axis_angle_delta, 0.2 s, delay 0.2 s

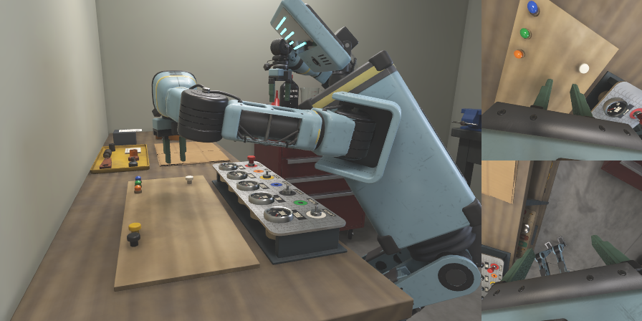R 447 -324 1077, 0 0 -100, -22 -98 0, 110. L 576 245 926, 0 -2 -100, -54 -84 1, 35. Base. Camera -21 1031 1152, 42 -88 -24, -90 -43 0

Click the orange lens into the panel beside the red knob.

right position: 0.0 0.0 0.0
left position: 7.5 7.0 -3.4; rotation: 0.52 -0.86 -0.02 0.5
base: 0.0 0.0 0.0
